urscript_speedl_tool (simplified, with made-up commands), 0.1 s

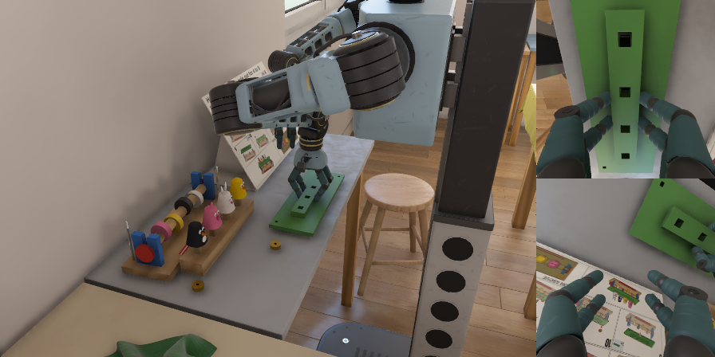R 33 516 1210, -1 100 -1, 7 -1 -100, 57, tips 19 -36 131, 19 36 131, -19 36 131, -19 -37 131. L 95 599 1039, 0 100 0, -92 0 39, 29, tips 19 22 130, 19 -23 131, -19 -23 131, -19 22 130. Base. Camera 631, -1 47 88, 100 3 0

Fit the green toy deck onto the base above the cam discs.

right: speedl(in_tool([0.000, 0.000, 0.000, 0.00, 0.00, 0.00]), a=5)
right: rq_move(126)
right: set_thumb([0.000, 0.000, 0.000])
right: set_index([0.000, 0.000, 0.000])
right: set_middle([0.000, 0.000, 0.000])
right: set_ring([0.000, 0.000, 0.000])
left: speedl(in_tool([0.062, 0.013, -0.153, 0.01, 0.00, -0.05]), a=5)
left: rq_move(224)
left: set_thumb([0.000, 0.000, 0.000])
left: set_index([0.000, 0.000, 0.000])
left: set_middle([0.000, 0.000, 0.000])
left: set_ring([0.000, 0.000, 0.000])
set_base([0.000, 0.000, 0.00])
